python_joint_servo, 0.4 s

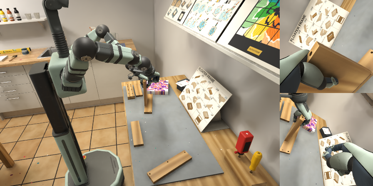R joints 161 40 7 110 13 -24 -59, 500 -274 314, 0 0 -100, 82 57 0, 0, tips 28 65 80, 24 89 104, 5 34 54, -8 32 50. L joints 127 -10 35 96 23 8 -10, 539 -40 178, 6 5 -100, -91 42 -3, 17, tips 11 -18 105, 17 -47 104, 3 -48 103, -11 -48 101. Torso joints 832. Base. Camera 168 -1097 816, 25 81 -53, 94 -33 -7
right.servo_j([2.816, 0.696, 0.128, 1.915, 0.231, -0.413, -1.036])
right.gripper.move(0.000)
right.move_thumb(0.028, 0.065, 0.080)
right.move_index(0.024, 0.089, 0.104)
right.move_middle(0.005, 0.034, 0.054)
right.move_ring(-0.008, 0.032, 0.050)
left.servo_j([2.219, -0.177, 0.612, 1.675, 0.408, 0.137, -0.167])
left.gripper.move(0.017)
left.move_thumb(0.011, -0.018, 0.105)
left.move_index(0.017, -0.047, 0.104)
left.move_middle(0.003, -0.048, 0.103)
left.move_ring(-0.011, -0.048, 0.101)
torso.move(0.832)
base.move(0.000, 0.000, 0.000)

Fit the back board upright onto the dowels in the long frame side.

right.servo_j([2.816, 0.694, 0.129, 1.914, 0.231, -0.415, -1.034])
right.move_thumb(0.028, 0.066, 0.080)
right.move_index(0.024, 0.092, 0.103)
right.move_ring(-0.008, 0.031, 0.050)
left.servo_j([2.204, -0.186, 0.604, 1.684, 0.410, 0.157, -0.168])
left.gripper.move(0.028)
left.move_thumb(0.012, -0.014, 0.104)
left.move_index(0.017, -0.057, 0.105)
left.move_middle(0.003, -0.057, 0.104)
left.move_ring(-0.011, -0.058, 0.101)
